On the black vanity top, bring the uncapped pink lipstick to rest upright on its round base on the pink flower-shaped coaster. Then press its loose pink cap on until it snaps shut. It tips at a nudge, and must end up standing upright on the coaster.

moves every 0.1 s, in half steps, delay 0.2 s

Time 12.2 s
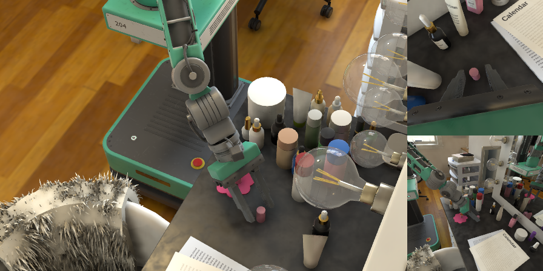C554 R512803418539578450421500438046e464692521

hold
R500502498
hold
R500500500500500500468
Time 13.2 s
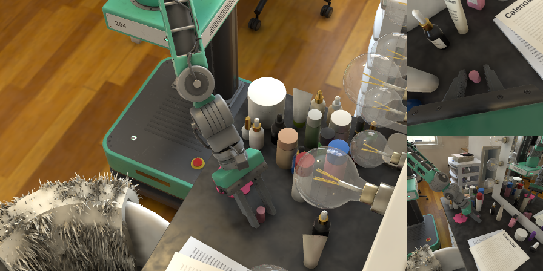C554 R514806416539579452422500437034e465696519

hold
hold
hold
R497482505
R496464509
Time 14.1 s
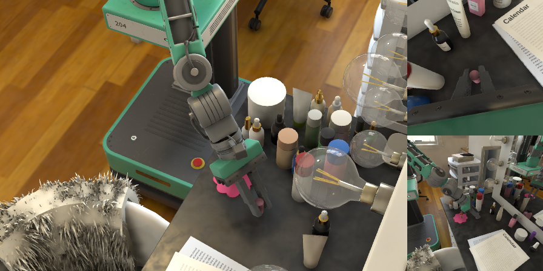C554 R513797418539578452422500438019e464691522

R479438545
R472458559502498500500
R471478562
R472492559
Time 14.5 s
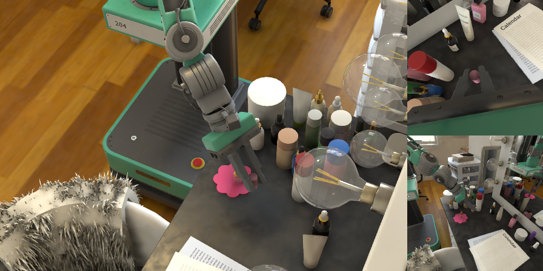C554 R509782428539578452423500437019e460677535

R477502552
R480504541500498500500
R486508530
R492510518
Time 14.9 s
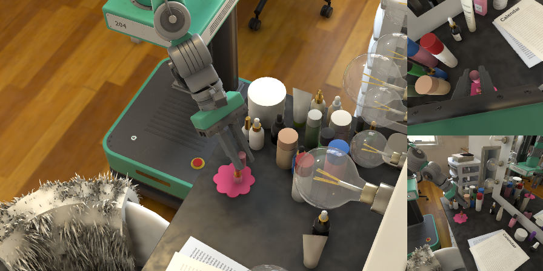C554 R503781439540578452423500436019e457672543

R496506509
hold
hold
R500500500
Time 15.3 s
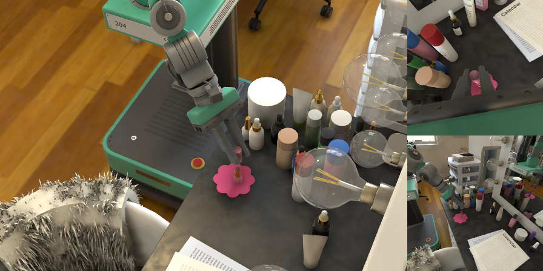C554 R502783442540578452423500436019e456671544

hold
R500504500
R500508500
R500510500
R500510500
R500510500
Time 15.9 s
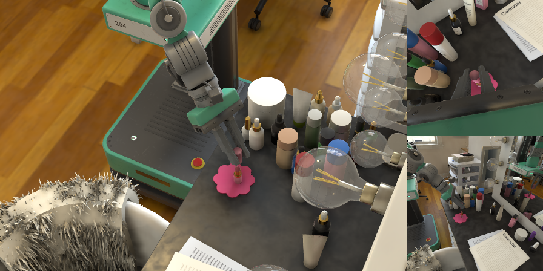C554 R502784442540579453423500436019e456672543

R500510500
R500510500
R498510500
R498510500
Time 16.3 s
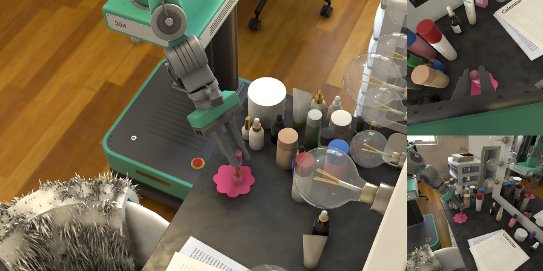C554 R502786442540579453423500436019e457672542

R500510500
R500510500
R500510500
R500510500
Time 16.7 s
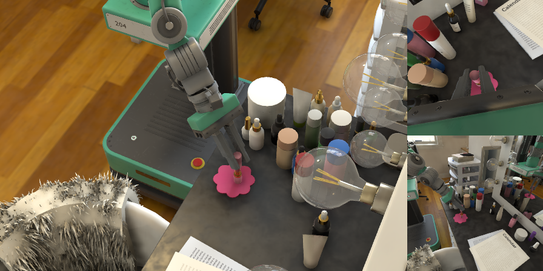C554 R502788442540579453423500436019e457673541

R500510500
R500500500
hold
R500500500
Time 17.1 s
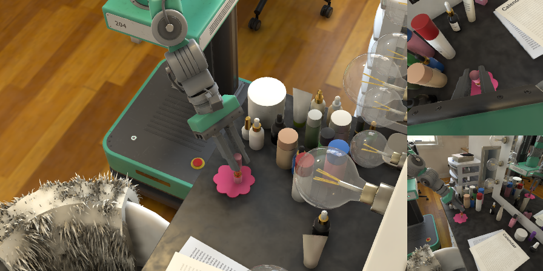C554 R502789442540578452423500436019e457674540

hold
hold
hold
R500496502
R500492500
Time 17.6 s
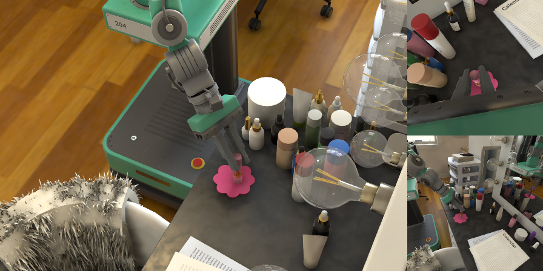C554 R502789442540578452423500436019e457674540

R500492500
hold
hold
hold
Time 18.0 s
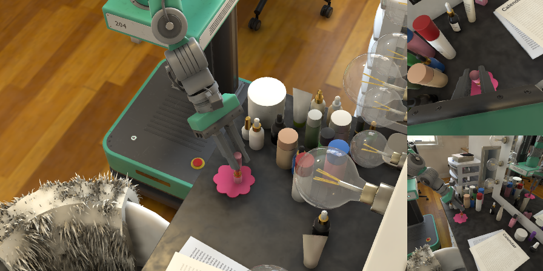C554 R502788442540579453423500436019e457673541

hold
R500502500
R500506500
R500510500
R500510500
R500510500
R500510500
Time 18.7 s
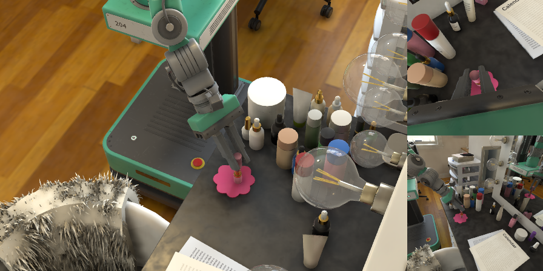C554 R502789442540579453423500436019e457674540

R500510500
R500508500
R500508500
R500510500
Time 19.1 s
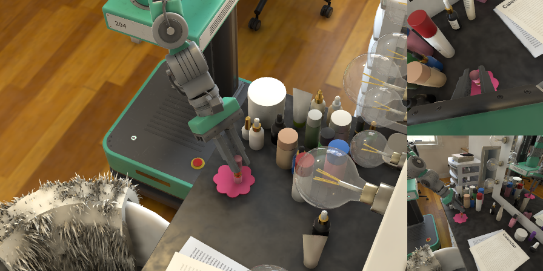C554 R502791442540579453423500436019e457675539

R500510500
R500510500
R498510500
R498510500
